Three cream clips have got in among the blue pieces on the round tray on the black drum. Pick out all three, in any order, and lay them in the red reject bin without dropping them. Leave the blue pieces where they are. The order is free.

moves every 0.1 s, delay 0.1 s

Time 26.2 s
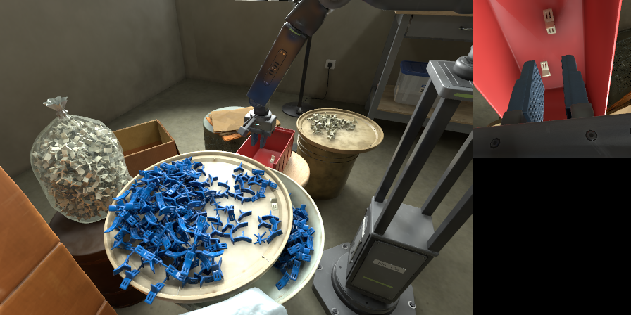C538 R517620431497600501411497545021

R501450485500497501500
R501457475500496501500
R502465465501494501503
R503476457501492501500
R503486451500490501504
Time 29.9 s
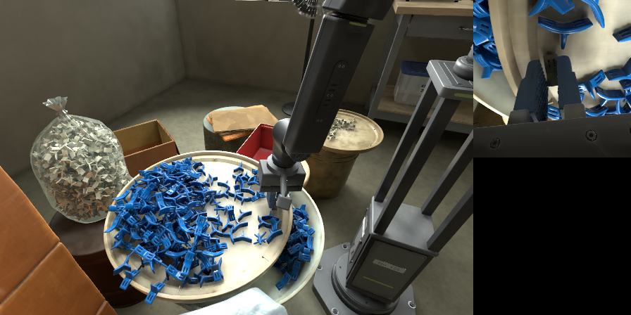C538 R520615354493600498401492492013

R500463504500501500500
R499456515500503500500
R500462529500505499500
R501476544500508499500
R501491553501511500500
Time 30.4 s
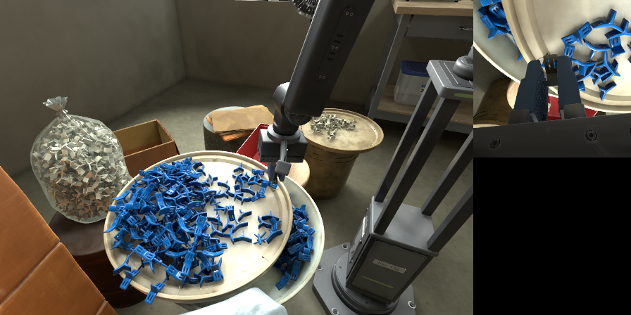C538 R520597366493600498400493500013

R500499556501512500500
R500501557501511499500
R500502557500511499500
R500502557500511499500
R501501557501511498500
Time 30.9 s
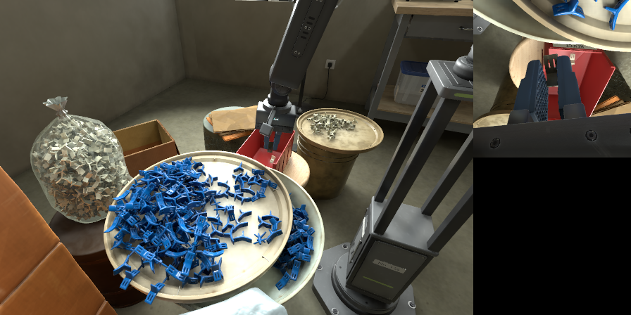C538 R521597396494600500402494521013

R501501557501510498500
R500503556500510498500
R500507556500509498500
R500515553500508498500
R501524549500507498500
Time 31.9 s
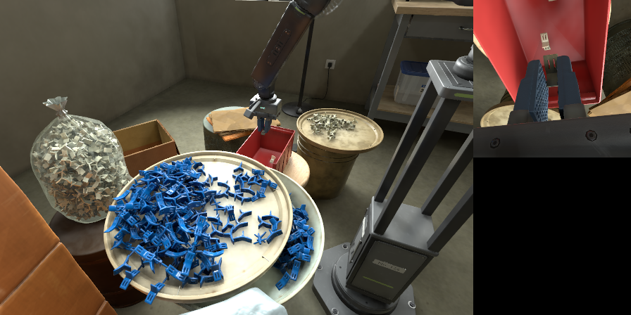C538 R522617441500600500410500544013

R500505502
hold
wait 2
R500516500
R500533500
R501546500
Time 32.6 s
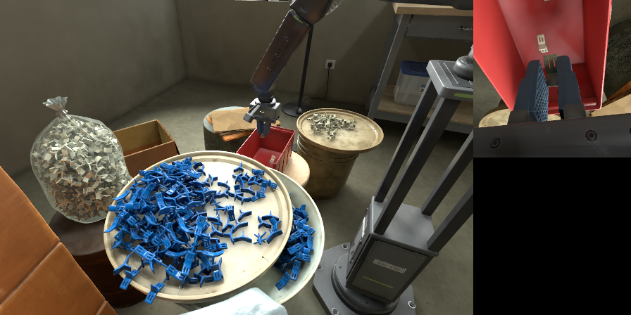C538 R522623442500600500411500545013

R500548501
R500548500
R500545500
R500536500
R500526500
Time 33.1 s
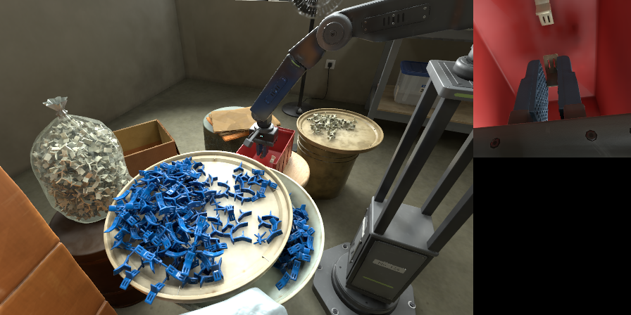C538 R522648442500600499411500545013

R499516500
R500511500500500500510
R500505500500500500508
hold
hold
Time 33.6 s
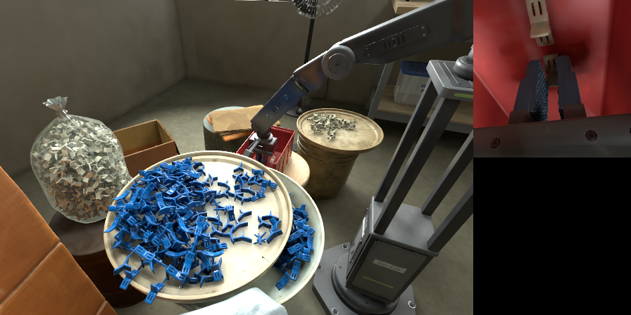C538 R522654442500600500411500545013

hold
hold
hold
hold
R500489500
R500476500500500500507
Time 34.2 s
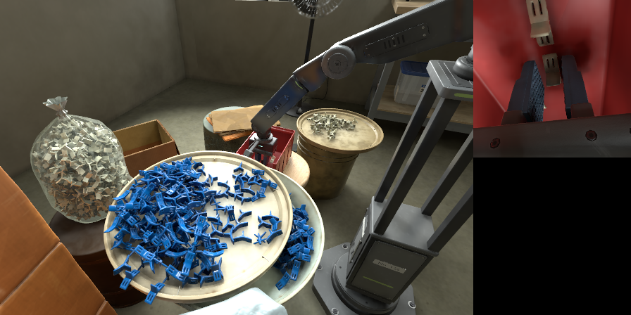C538 R522654442500600500411500545021

R499462501
R500454500500500500528
R500448501
R502448504501500501527
R507452515503500504500
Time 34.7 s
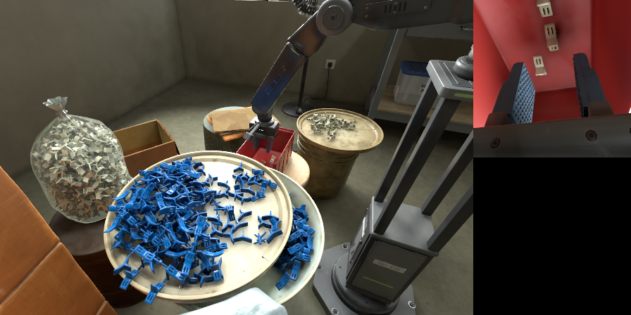C538 R522631442499600500411499545050

R511458526505500507515
R515465536507500509500
R517470541508500510504
R517475540509500509500
R515479536509500508500
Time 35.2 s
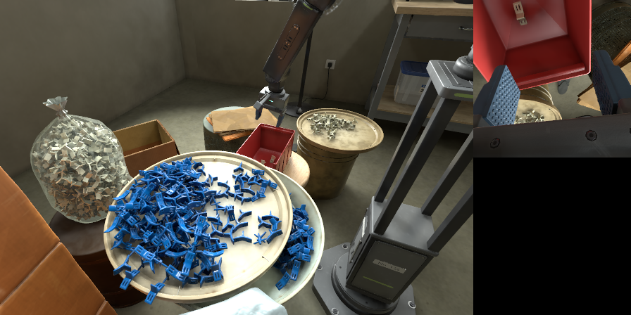C538 R529611459484598512412481544073

R512484528507500506500
R509488521506501504500
R505493512
R502498504501500501500
hold
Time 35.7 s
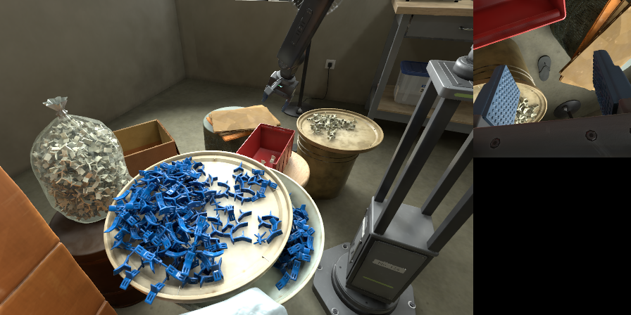C538 R534604470477595522414469541073

hold
R500501500
hold
hold
hold
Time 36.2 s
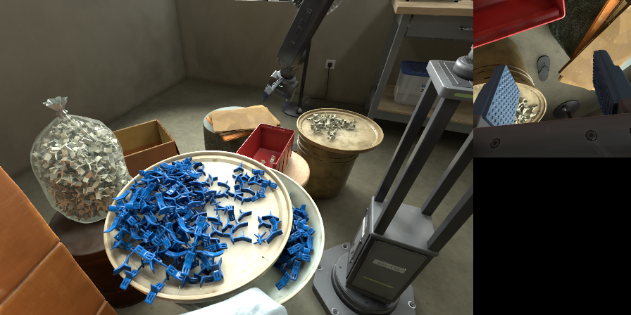C538 R534605470476595522414469541073

hold
hold
hold
hold
hold
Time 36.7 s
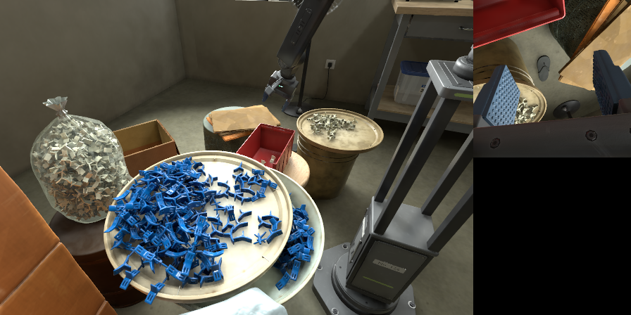C538 R534605470476595522414469541073

done
